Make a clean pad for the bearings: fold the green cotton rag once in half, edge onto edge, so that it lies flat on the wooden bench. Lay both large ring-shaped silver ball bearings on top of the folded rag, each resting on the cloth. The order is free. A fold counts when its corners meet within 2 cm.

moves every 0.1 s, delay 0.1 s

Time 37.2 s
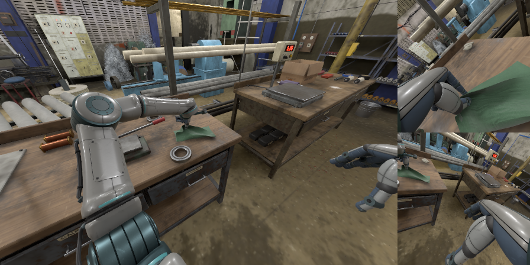C536 R586566291479598507532500595093t515490622i521603619m504605623r487605619l472601598e608546183 L481610414496599510533511406000t516461623i517446621m507467573r492471566l483470558e441540318

L491506510500509499500
L495503505500505499500
hold
hold
hold
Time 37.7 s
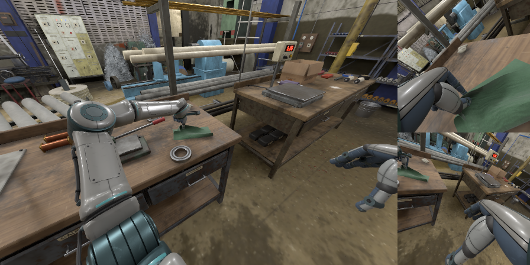C536 R586566291479598507532500595093t515490622i521603619m504605623r487605619l472601598e608546183 L478612417498599510522510403000t516461623i517446621m507467573r492471566l483470558e435546318

hold
hold
L499501501497500500500
L497503503494501499500
L495505505491501498500
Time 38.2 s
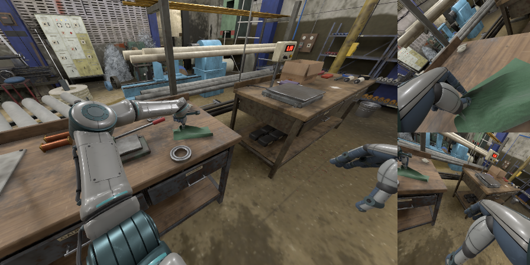C536 R586566291479598507532500595093t515490622i521603619m504605623r487605619l472601598e607546183 L477612418498600507522507403000t516461623i517446620m507467573r492471566l483470558e435546319

L493507507487501498500
L492507508486501498500
L493508507486502497500
L494509506488501497500
L496509505492501498500
